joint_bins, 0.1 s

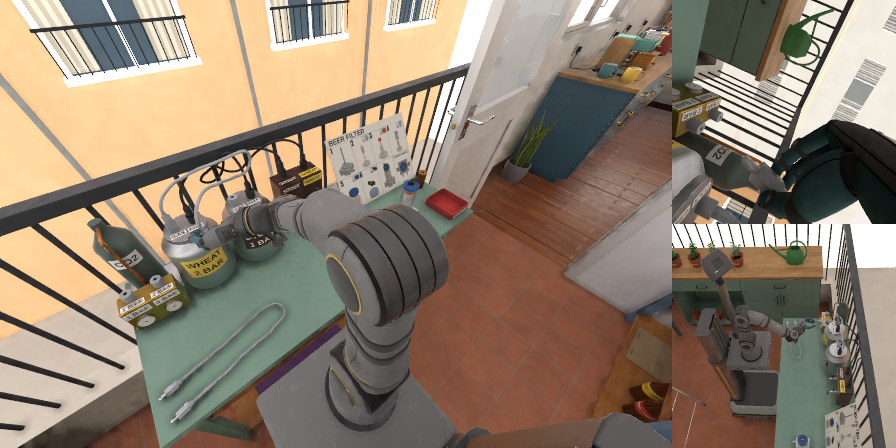R joints 1 -3 -5 130 -85 -57 -16, 481 118 1061, 88 25 -40, -24 97 8, 11, tips 13 26 104, 18 50 105, 3 49 105. Torso joints 518. Base. Camera 2 110 1490, 54 -42 -73, -61 -79 0

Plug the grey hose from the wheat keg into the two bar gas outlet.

122 144 134 120 147 127 105 0 128 128 128 128 128 128 128 128 128 128 128 128 128
